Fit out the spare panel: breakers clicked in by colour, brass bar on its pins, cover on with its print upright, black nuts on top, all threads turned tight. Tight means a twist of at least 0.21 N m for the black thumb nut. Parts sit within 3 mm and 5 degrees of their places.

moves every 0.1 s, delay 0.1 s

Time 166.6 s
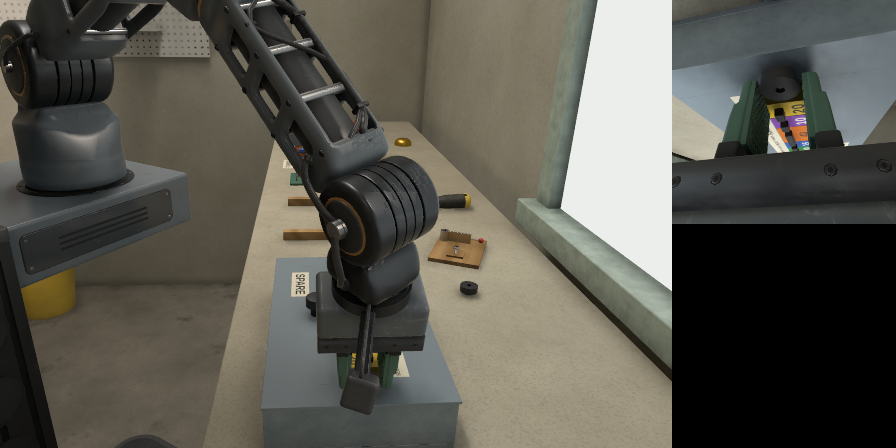C521 R509582360499597526400500495030e460481391

R498501477
R499501477
R502500484
R505500494
R504500508
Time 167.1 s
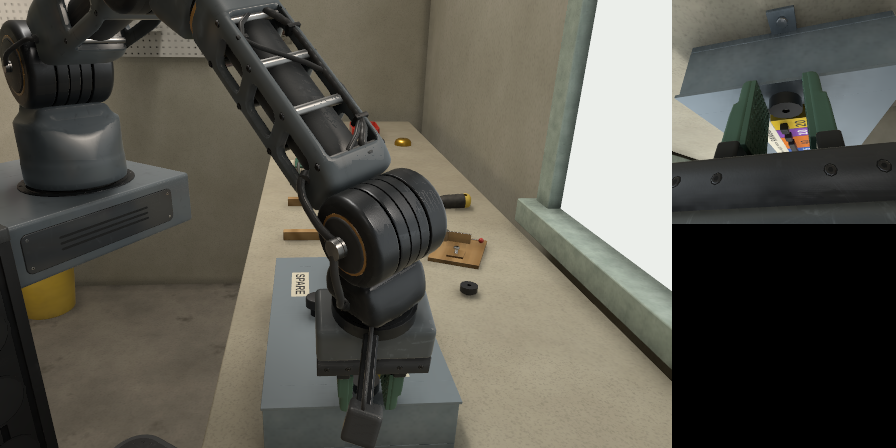C521 R510582351499596527400500496029e460487387

R502500518
R502500523
R500500522
R497500515
R494500507
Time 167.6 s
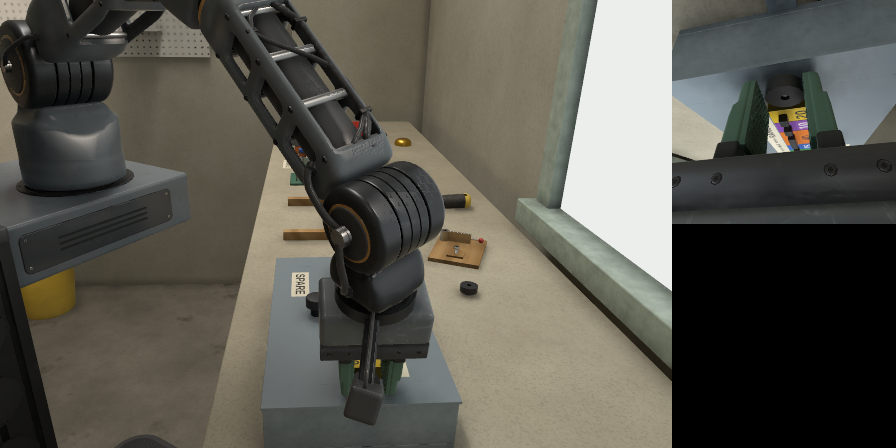C521 R510582358499597526400500496030e460481391

R495501496
R497502485
R498501478
R499501477
R498500484
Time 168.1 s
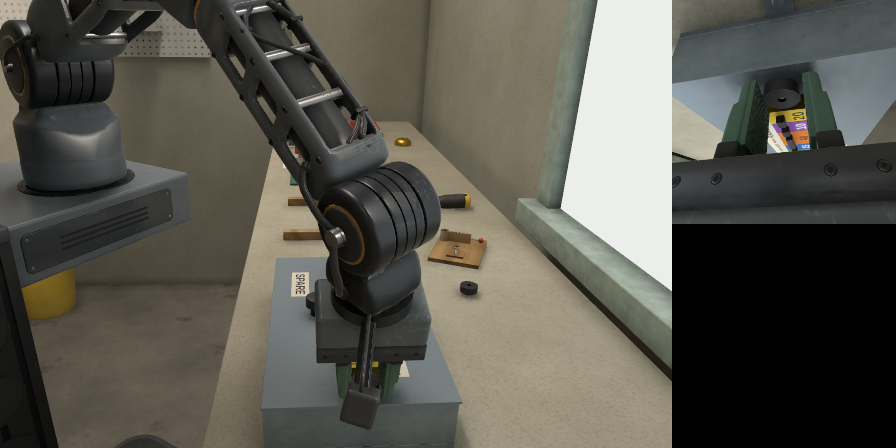C521 R509582354499596527400500495030e459485388

hold
hold
hold
R503501501
R506501503
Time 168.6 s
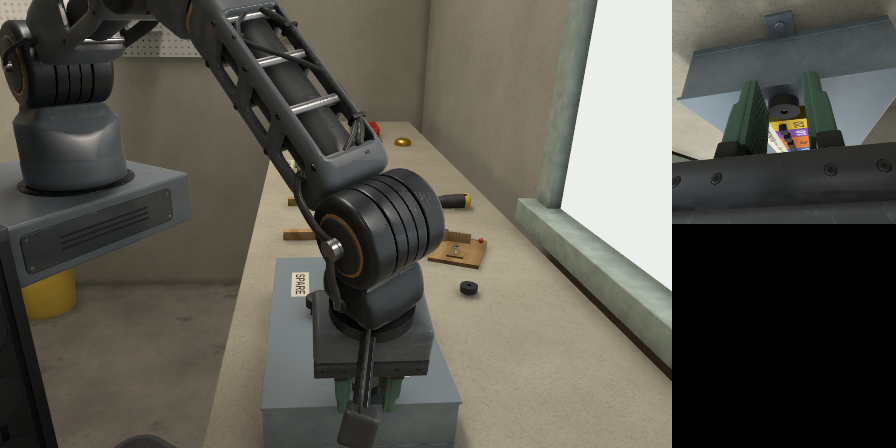C521 R509582351499596527400501496030e459486387

R506501510
R502500517
R501499522
R500500523
R497500516
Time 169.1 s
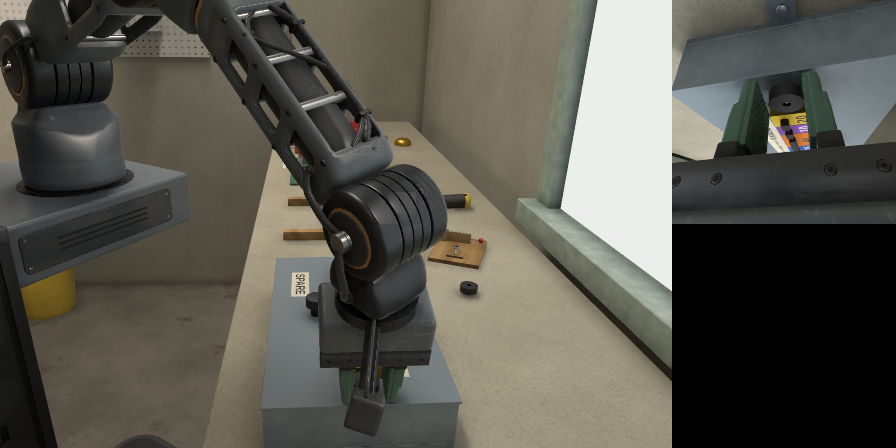C521 R510582357499596526400500495030e460482390

R494500507
R495501496
R497502485
R498501477
R499500475
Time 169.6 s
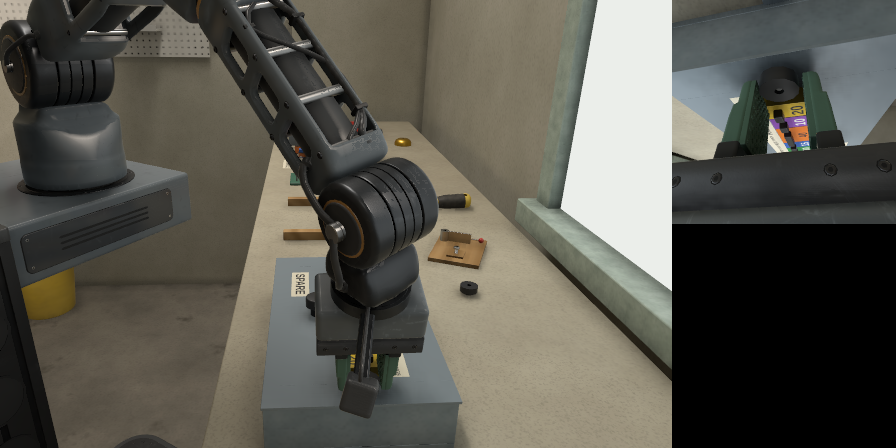C521 R509582357499596527400500495030e460484389

R502500483
R505500493
R504500506
R502500517
R502499523
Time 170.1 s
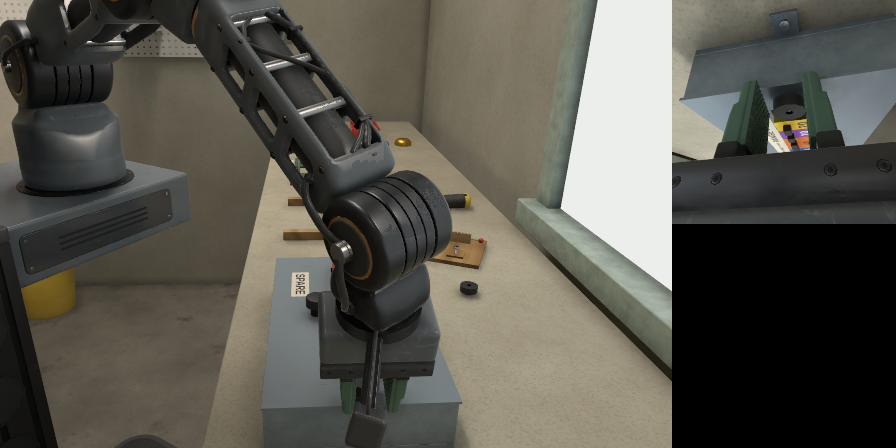C521 R510582353499596527400500496030e460485388

R500500524
R497500517
R494500507
R495501495
R497502485
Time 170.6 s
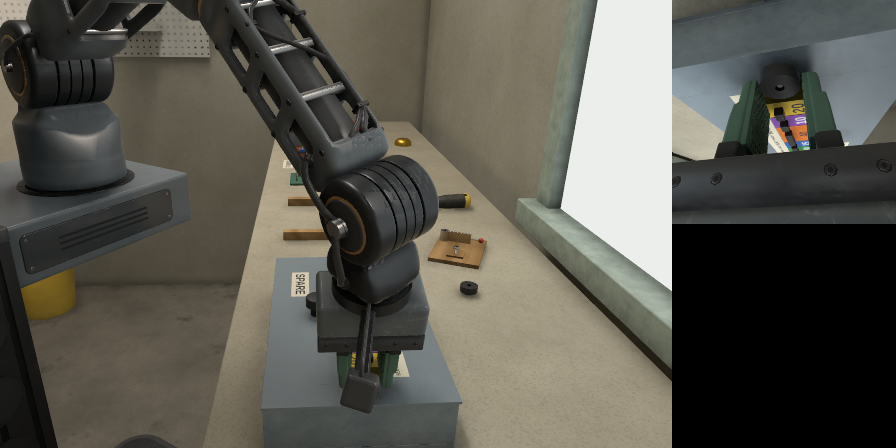C521 R509582360499597526400500495030e460481391

R498501477
R499501476499500500500
R500501484494496500500
R502501494489491499500
R502503501485484498500
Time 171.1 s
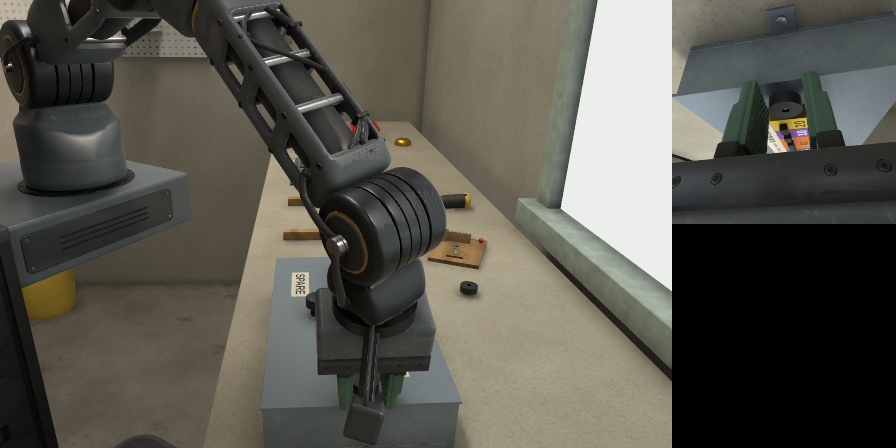C521 R510582352498598522400500491030e460484389

R502503503484479497500
R502503504487481497500
R501502503492488498500
R501501500496494499500
hold
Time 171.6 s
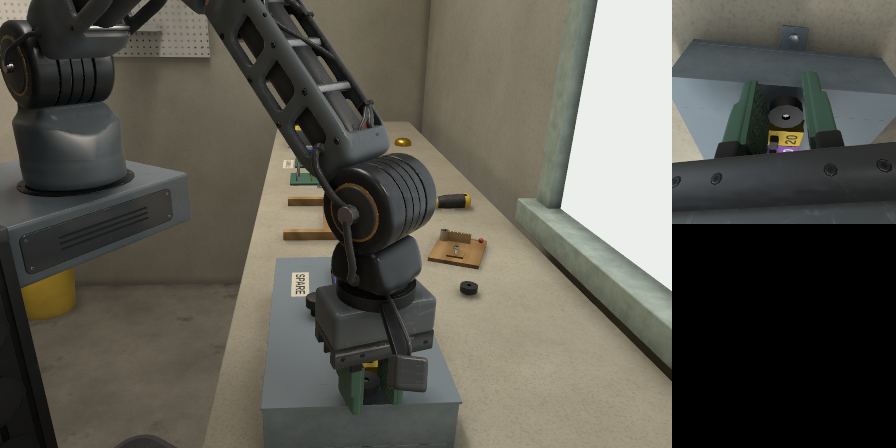C521 R510584353500600500407500464029e461478394

hold
hold
R500500501500500500470
hold
hold
hold
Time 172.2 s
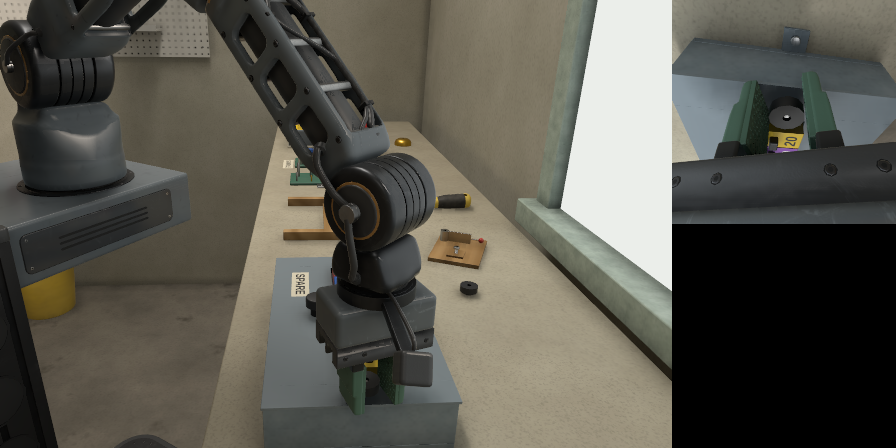C521 R511584353500600500407500463029e461478394

hold
hold
R500500500500503500500
R499500499500507500500
R499500499500512499500
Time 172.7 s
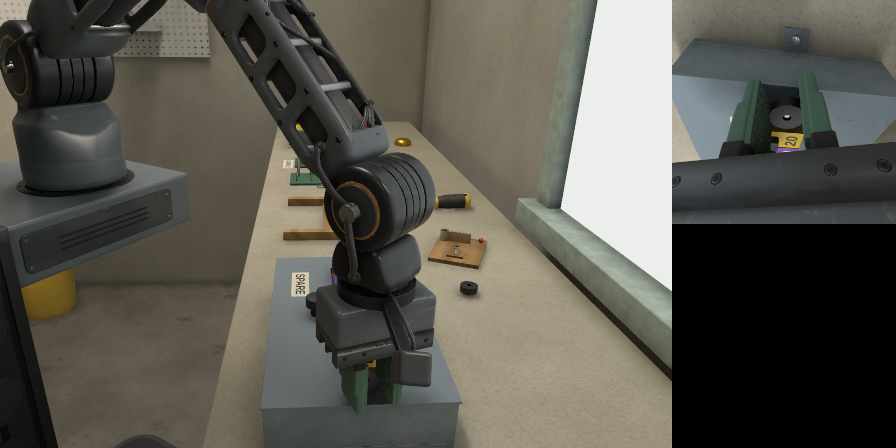C521 R511584353500600500406500467025e461478394

R498500499500518500500
R497500499500522500500
R497500499500524500500
R497500500500524500500
R497500500500523500500
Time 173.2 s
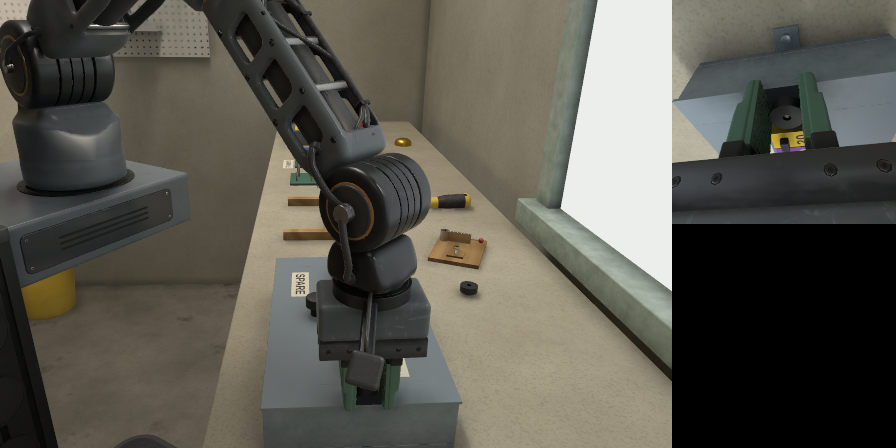C521 R509584353500600500400500501025e460478394

R498500500500520500500
R498500500500515500500
R499500500500510500500
R499500500500506500500
hold
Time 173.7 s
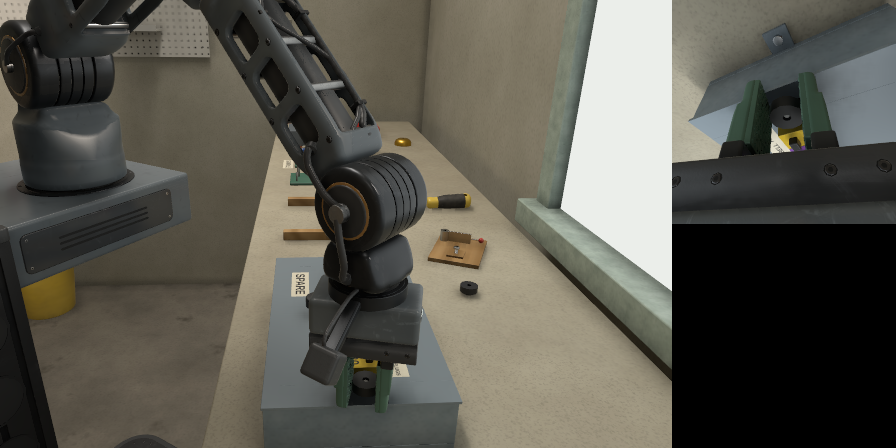C521 R509584353500600500402500521025e460477394

hold
R499500500500502500510
R499500500500502500508
hold
hold
hold
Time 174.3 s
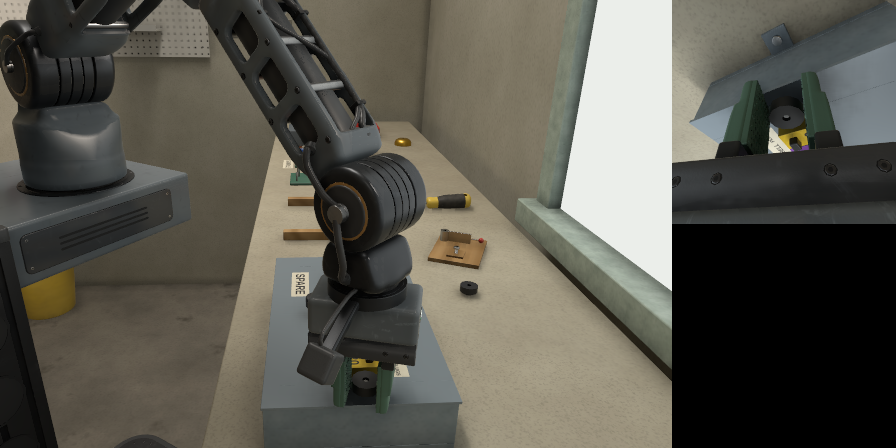C521 R508584353500600500403500523035e460477394

hold
hold
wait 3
R501486501500498500513
R503473504500495500500
R507472513500485500500
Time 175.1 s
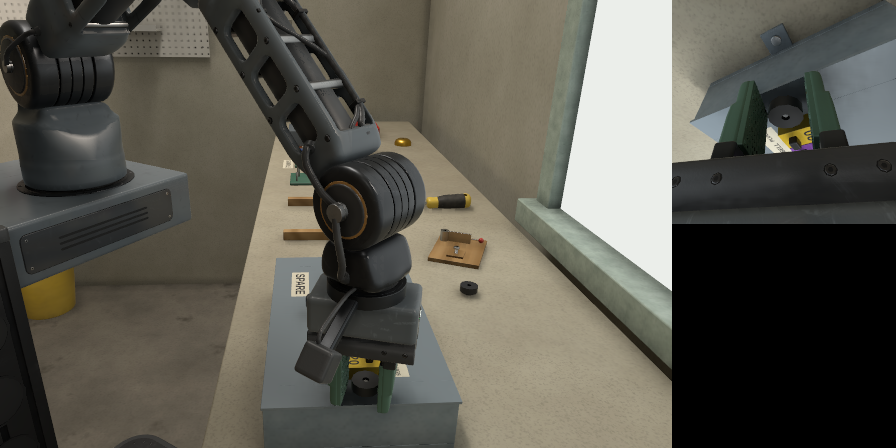C521 R509580353500600500402500522033e459474395

R511480523500474500500
R516489530500465500500
R517496532500461500500
R518500534500459500500
R518500534500459500500
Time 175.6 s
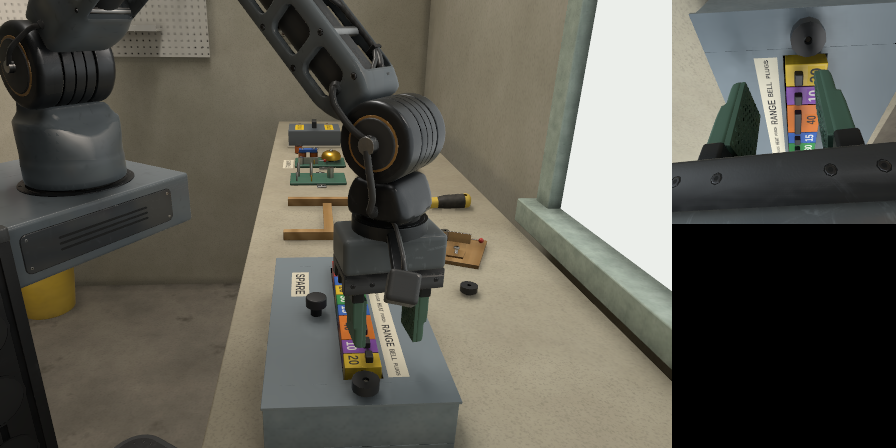C521 R516573366500600500406500467046e461469404

R518500534500459500500
R518500534500459500500
R518500534500459500500
R518500534500459500500
R518500534500459500500
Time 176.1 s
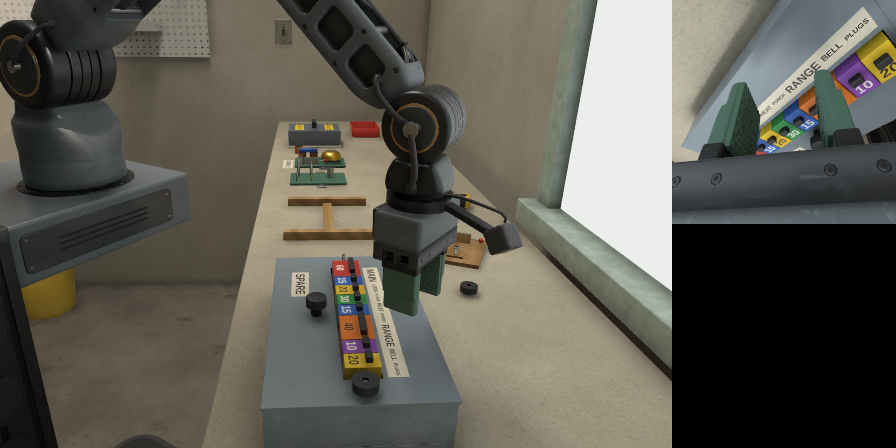C521 R526573384500600500453500411046e466469413

R518500534500459500500
R517500534500459500500
R517500534500459501500
R518500534500459500500
R518500534501459500500
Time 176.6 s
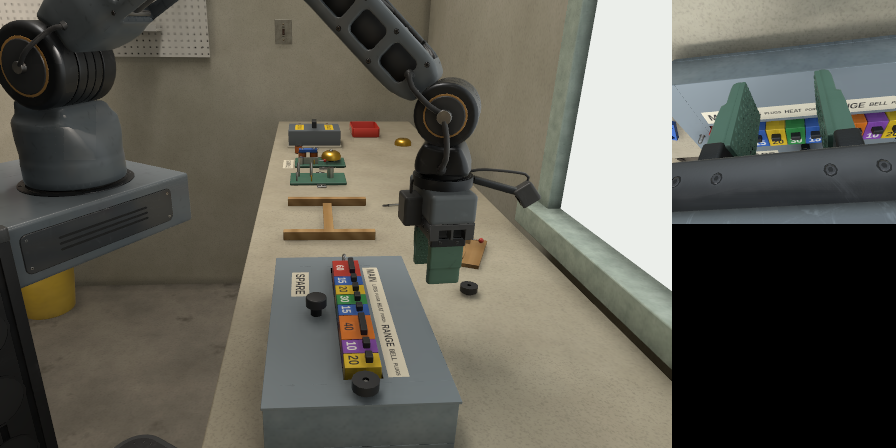C521 R535573402500600499527500404046e471472421

R518500533501459500500
R518500534500459500500
R518500534500459500500
R518500534500459500500
R518500533500459500500
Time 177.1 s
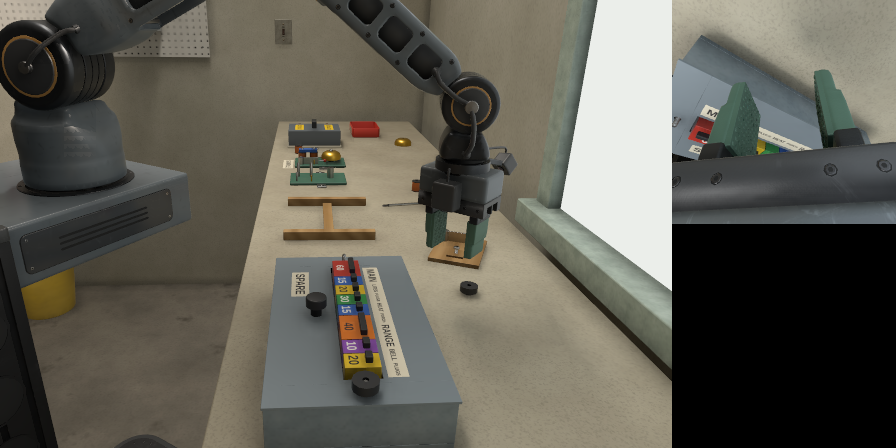C521 R545573419500600500585500448046e475477430

R517500533500460500500
R516503531500463500500
R514509527500467500500
R510525518500478500500
R505537509501489500500
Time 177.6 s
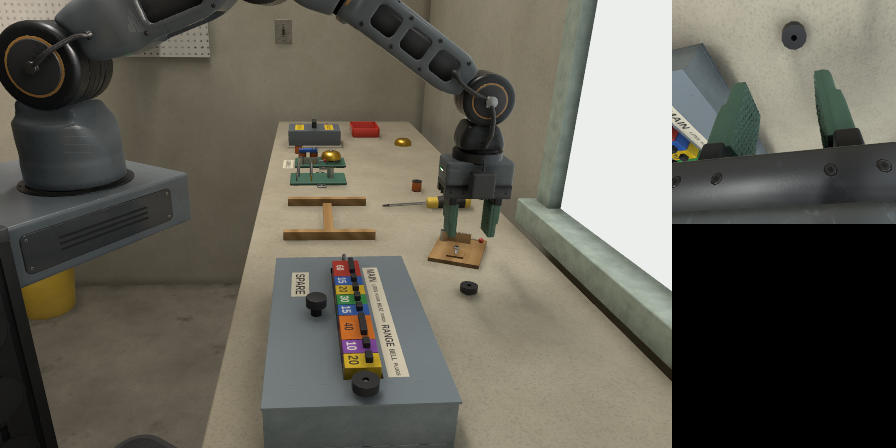C521 R554576435500600499599500511046e480486437

R501536503
R501524500500500499500
R500512500
R500504500
hold
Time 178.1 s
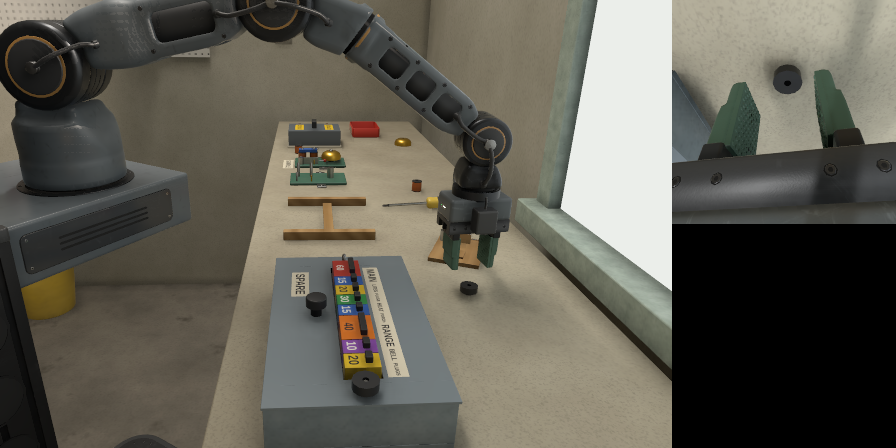C521 R555589436500600500599500516046e483494438

hold
hold
R499504500500493500500
R499509500500487500500
R499518500500490500500
R500524500500496500460
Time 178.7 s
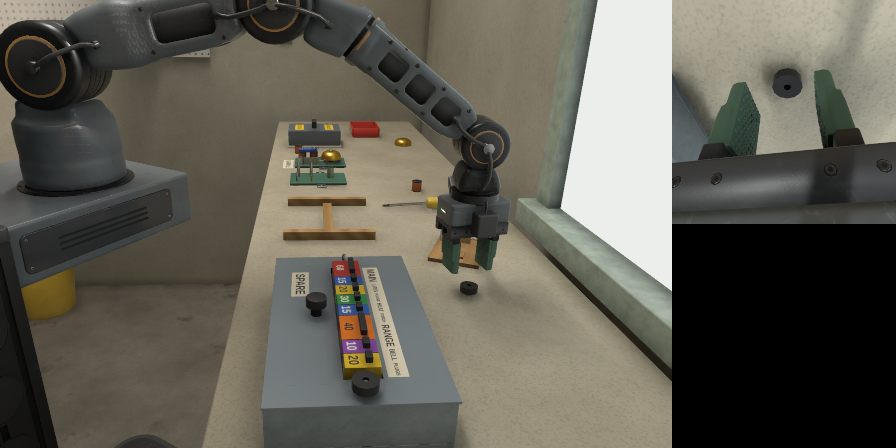C521 R554591436500600500596500527046e483496438

R500521500500500500460
R500513500500500500460
R500505500
R500502500500500500460
R500500500500500500465
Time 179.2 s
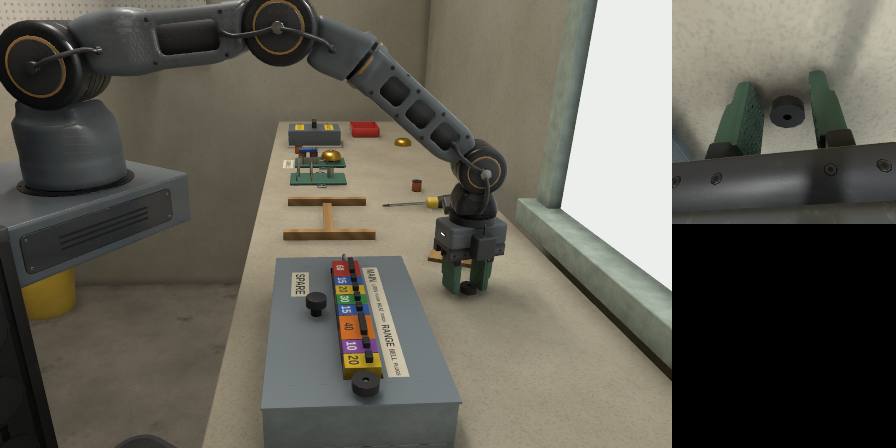C521 R554599436500600500596500529034e484501438

hold
hold
hold
R500490500
R500478500
R500460500
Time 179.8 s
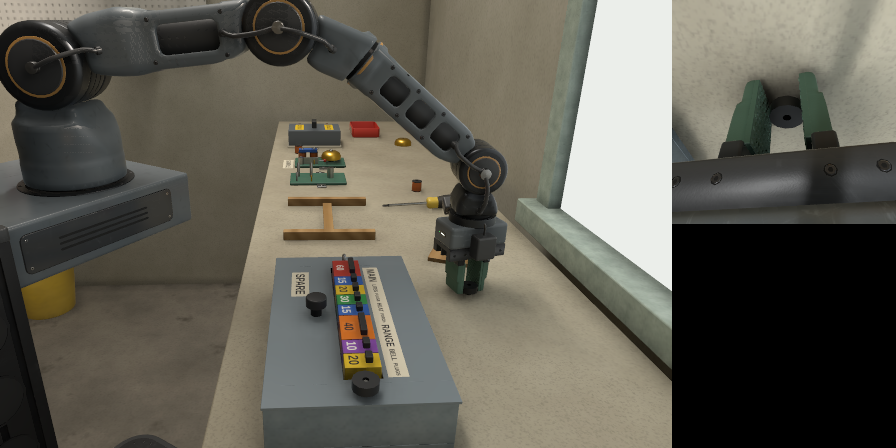C521 R554596436500600500596500529025e483498438

R498448500
R490447499
R478457498500498500500
R460475496500496500500
R444490495500495501500
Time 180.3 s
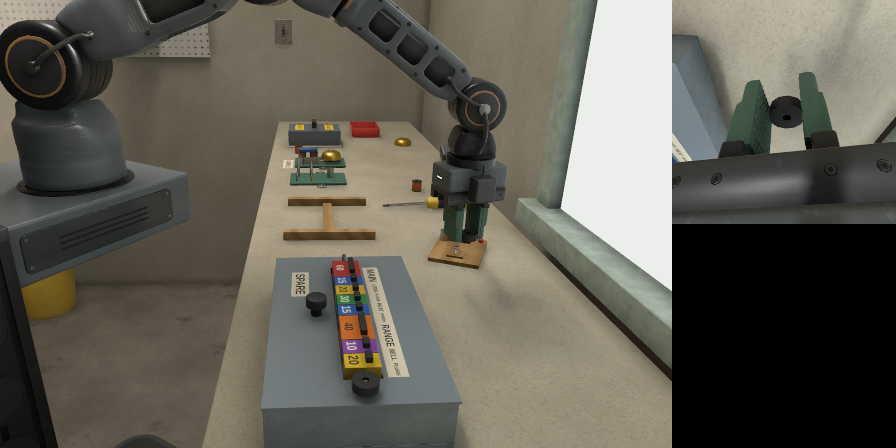C521 R548573436501600500595499531025e475474437

R435499494500495501500
R433501494500494501500
R434504494500494501500
R439506494500495501500
R456507496500496500500
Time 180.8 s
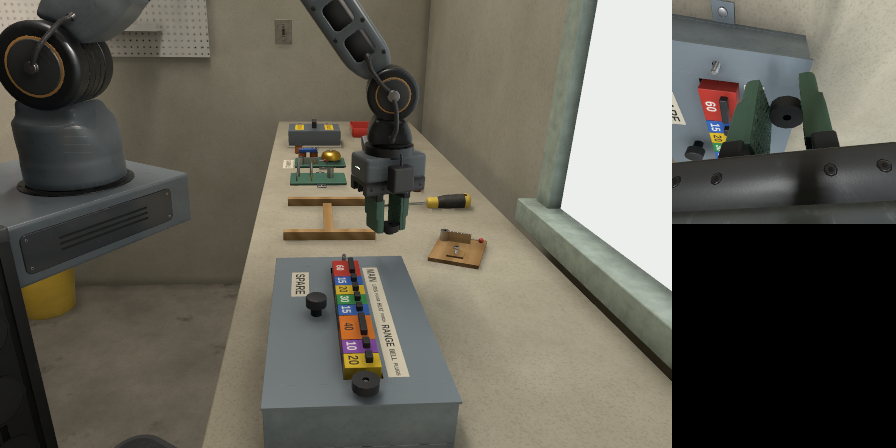C521 R515573433500600500592500540025e460456436

R475507498
R490505499500499501500
hold
hold
hold
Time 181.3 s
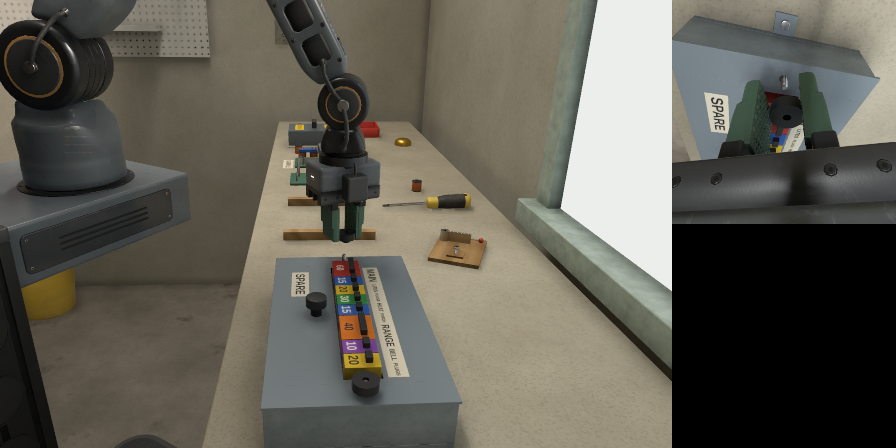C521 R505575432500600500590500543025e458454435

R500503500
R499506500
R498509500
R498510499
R499510499
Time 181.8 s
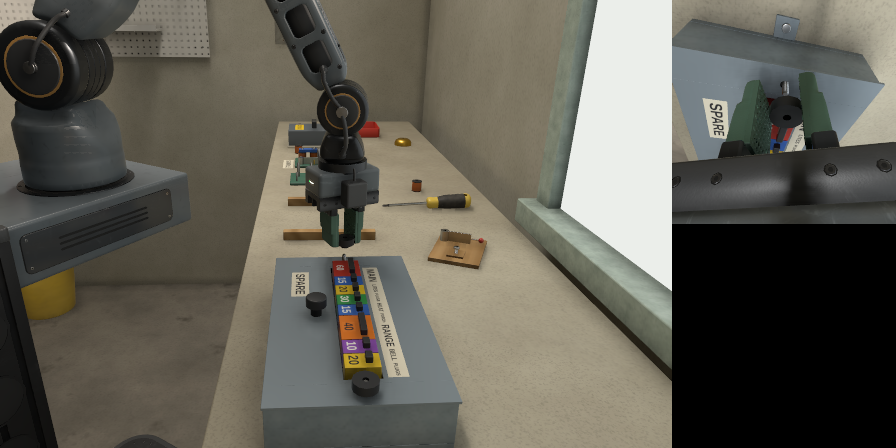C521 R504578432500600500590500543025e460456435

R500508500
R500506500
R500504500
R500502500
R500501500
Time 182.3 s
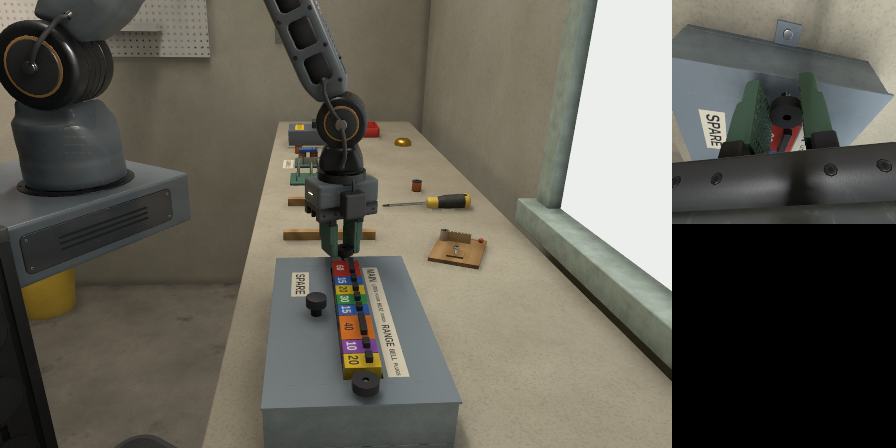C521 R504581432500600500590500543025e462458435

hold
hold
R501502500500504500500
R501503501500509500500
R502503501500517500500
R502502501500523500500
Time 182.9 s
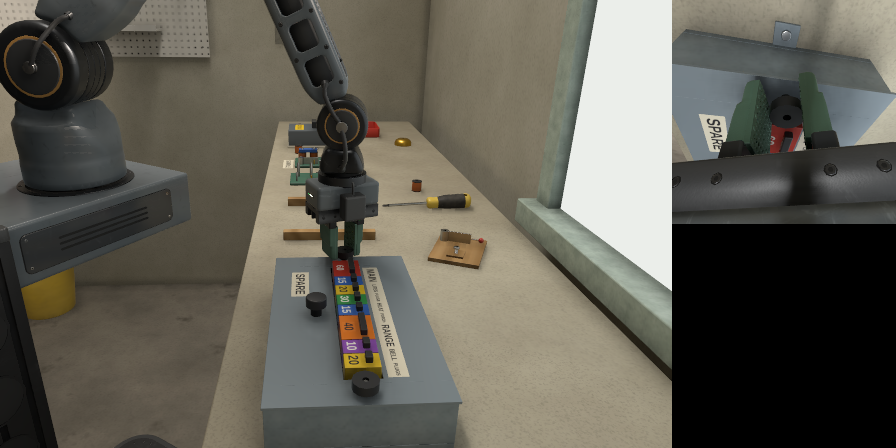C521 R505582432500600500594500534025e462459435

R502501500500523500500
R502501500500518500510
R501501500500510500504
hold
hold
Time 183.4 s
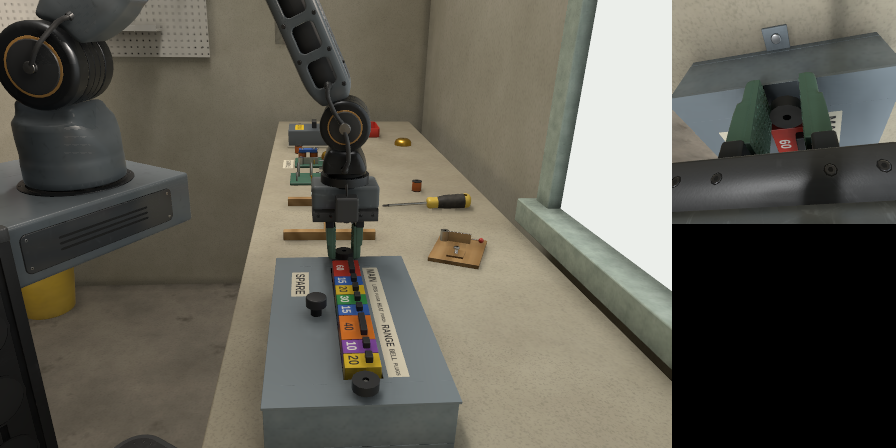C521 R505582433500600500600500504027e463459435

R500500500499500500500
R500499501494500499500
R500498503489500499500
R500498504486500499500
R499499503485500499500
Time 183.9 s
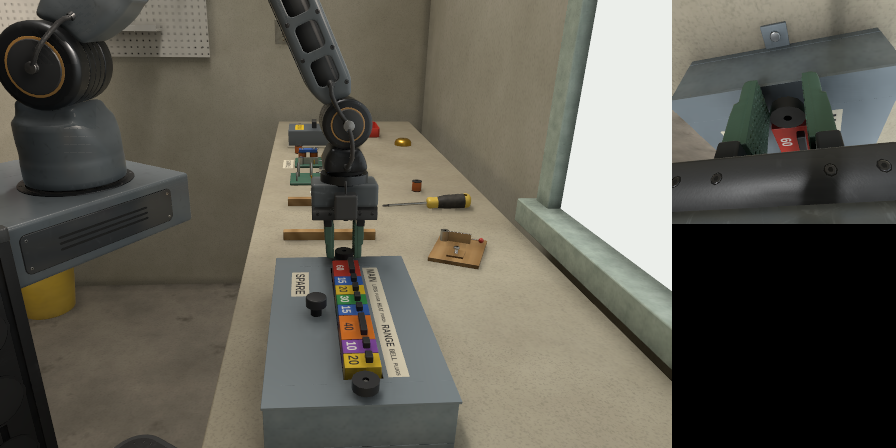C521 R505582433500599490600500504029e463459439

R497500502487500499500
R497500500491500499500
R498499491
R498499482498501500500
R498500477
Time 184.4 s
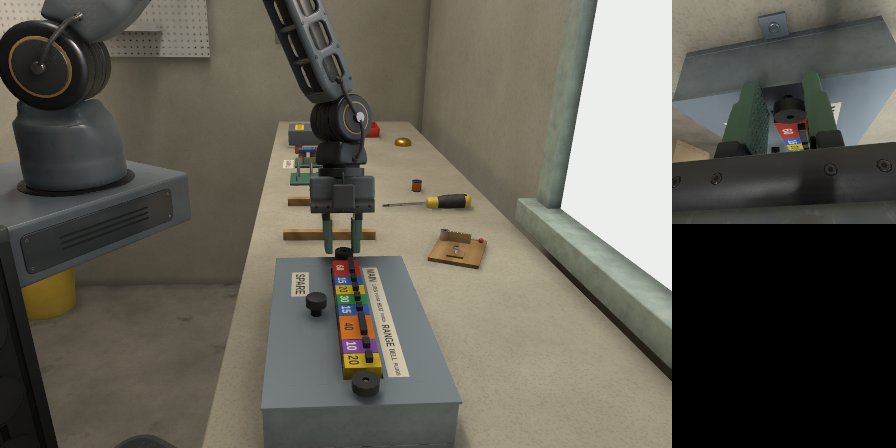C521 R505582432502596474600499505030e463459442

R499500478
R502500485
R505500493500500501500
R505501505
R503502515
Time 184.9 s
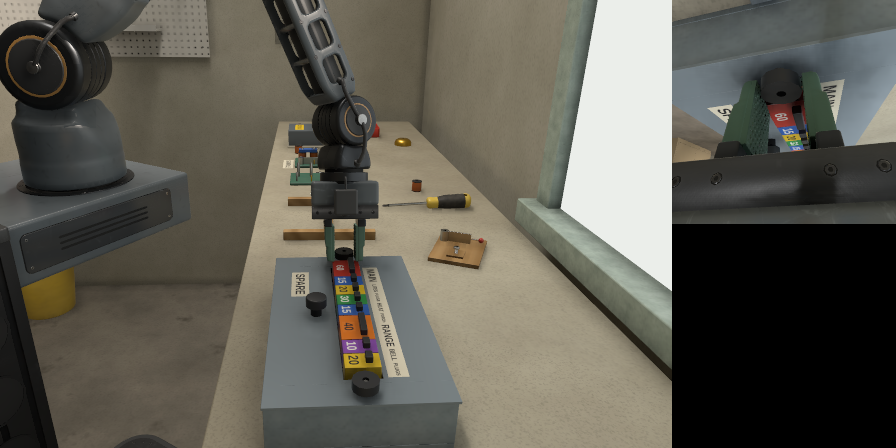C521 R506582426501596473600500504030e464460439

R502501522
R501500522
R497500514
R495500505
R495500492
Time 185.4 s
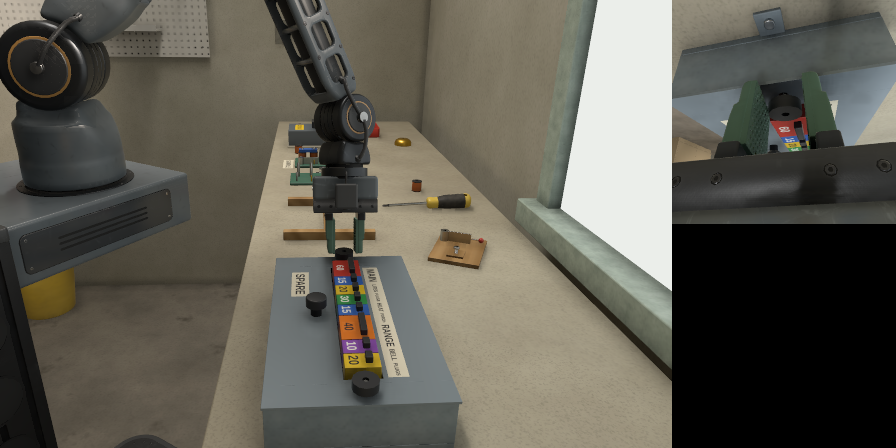C521 R505582434501596473600500504029e463459444

R498500482
R498500477
R499500478
R502500486
R505500494
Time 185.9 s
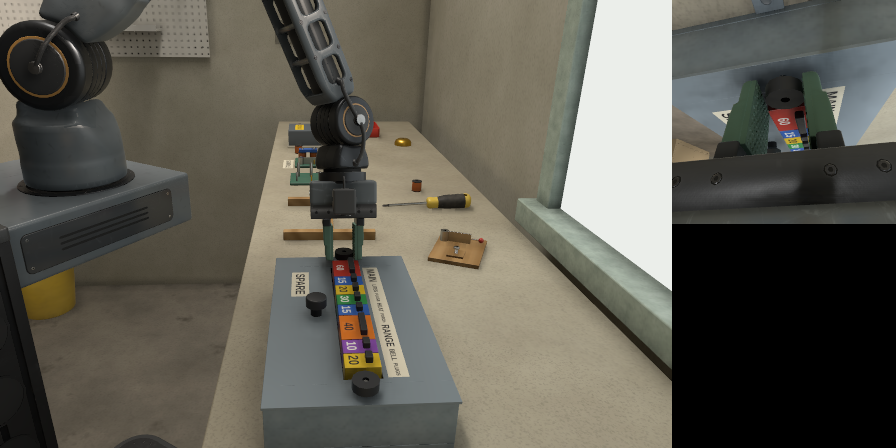C521 R505582426502596474600499505030e463459439

R505501505
R503502515
R502501522
R501501522
R498500514
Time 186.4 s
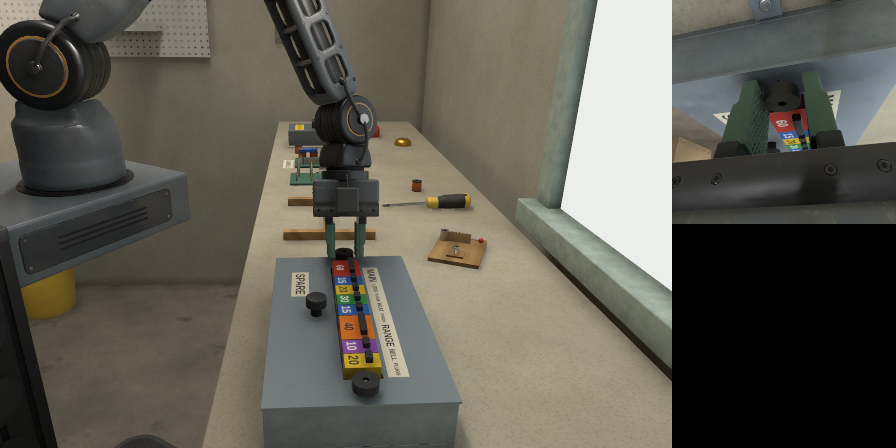C521 R506582431501596473600501504030e464460443

R495500505
R495500492
R498500483
R498500478
R499500478
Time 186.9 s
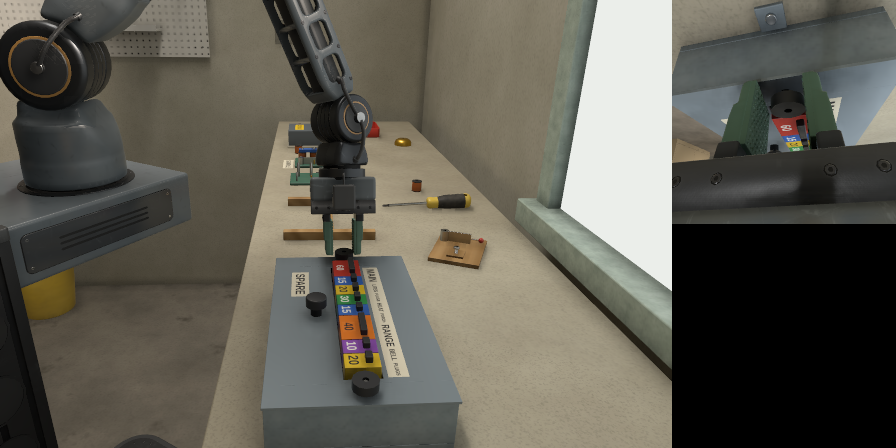C521 R505582430502596473600499505030e463459441

R502500485
R506500494
R505501505
R503502515
R502501522
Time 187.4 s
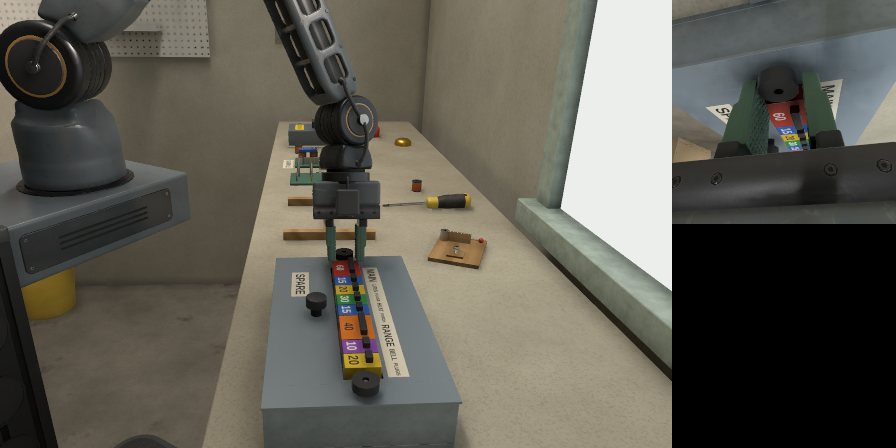C521 R506582427501596473600500504030e464460440

R501501522
R503500515
R503500508
hold
hold
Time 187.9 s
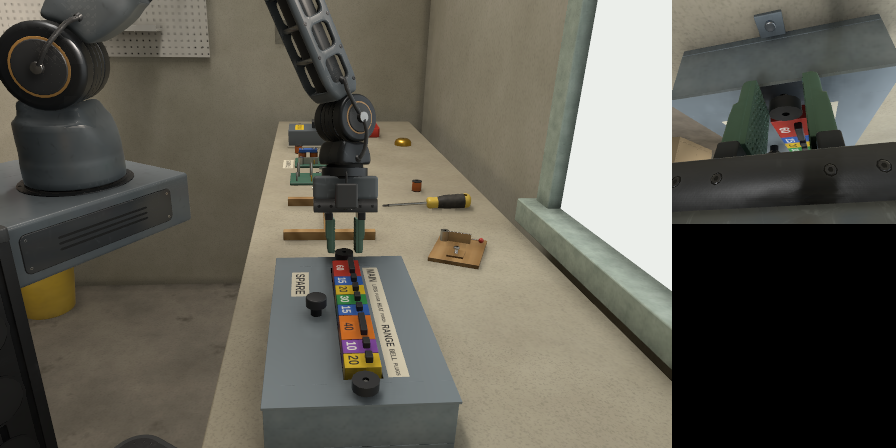C521 R506582434501596473600501504030e464460444

hold
R498500500
R494500498
R494500491
R498500483
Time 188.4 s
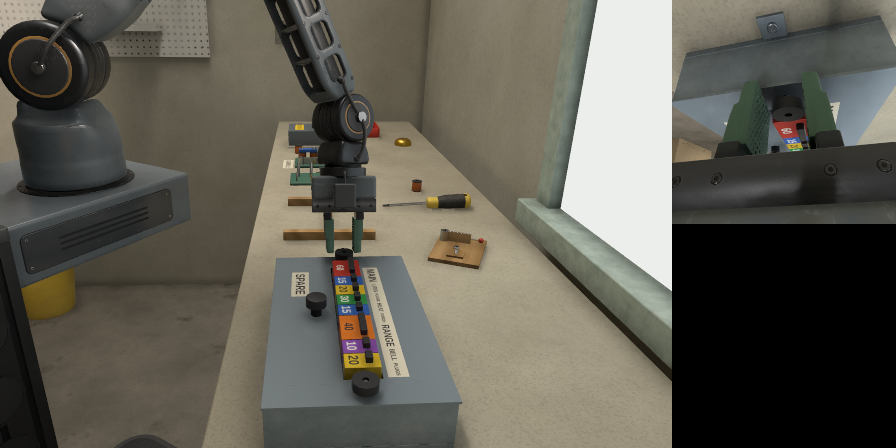C521 R505582434502596473600500504030e463459443

R499500477
R499500478
R502500486
R506500495
R505501505
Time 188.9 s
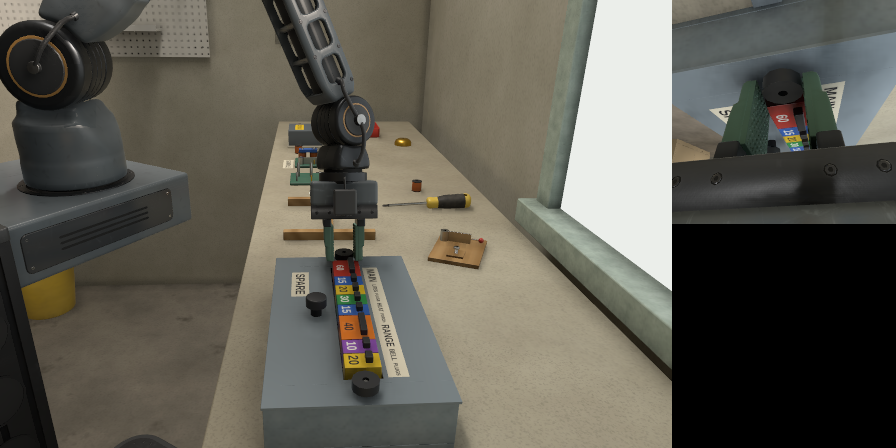C521 R506582426501596474600500504029e463459439

R503502515
R502501522
R501501522
R498500515
R495500505
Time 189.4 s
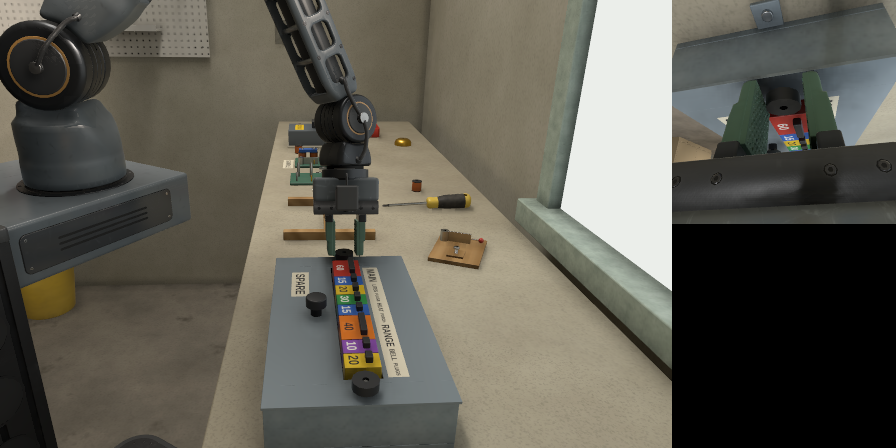C521 R506582433501596473600500504030e463460444

R495500492
R498500483
R498501478
R499500478
R502500486
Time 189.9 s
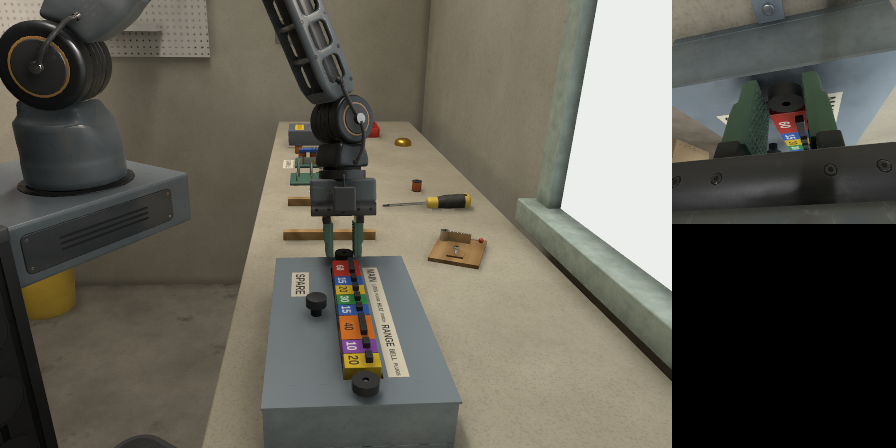C521 R505582428502596474600499505030e463459439

R505500494
R506501505
R503502515
R501501522
R501501523
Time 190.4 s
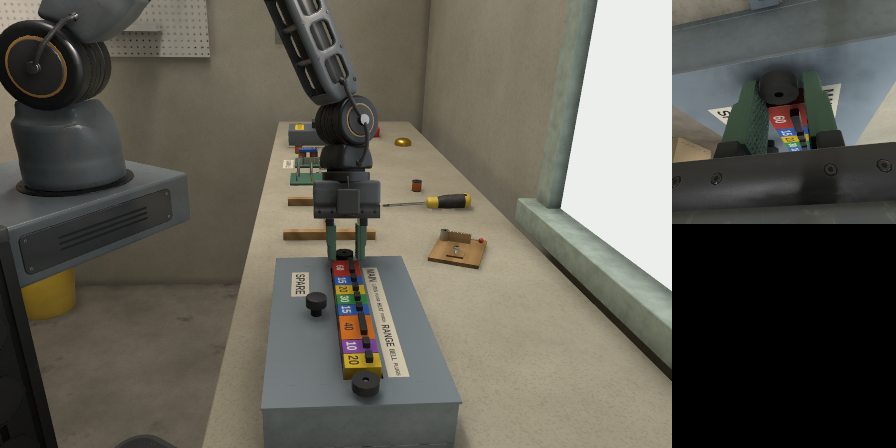C521 R506582429501596473600500504030e464460442

R497500515
R495500505
R495500492
R498500482
R498500477
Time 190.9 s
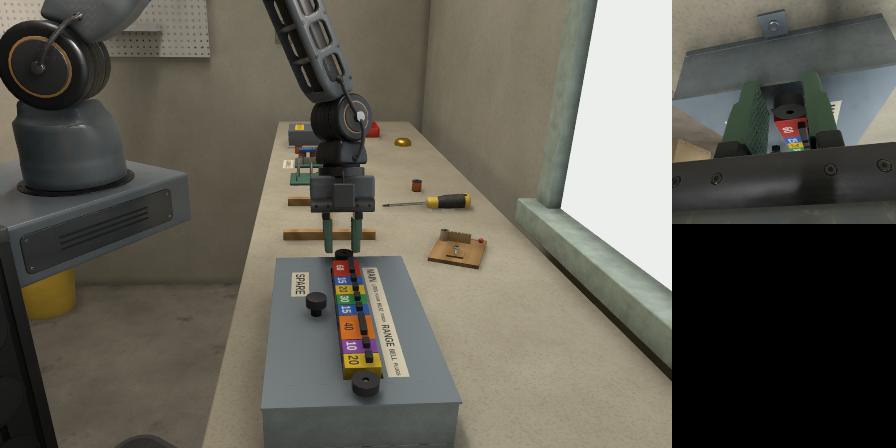C521 R505582432502596473600499505030e463459442

R499500478
R502500486
R506501495
R505501506
R503502515
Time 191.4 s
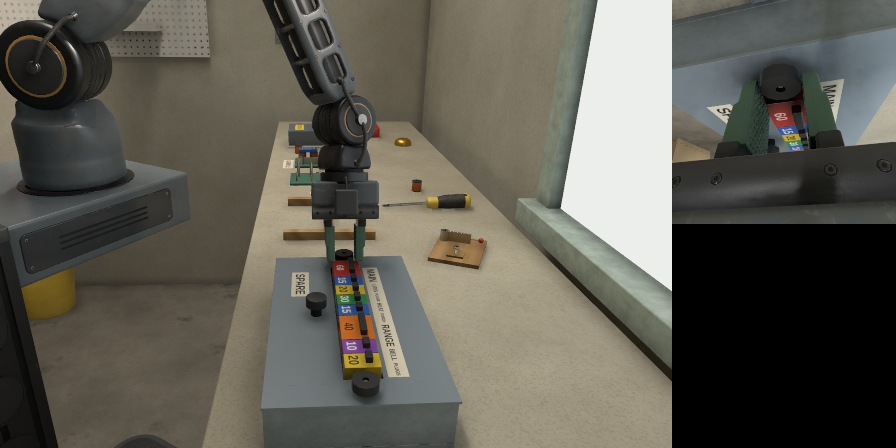C521 R506582426501596473600500504030e464460439

R502502522
R501501522
R498500515
R495500505
R495500492
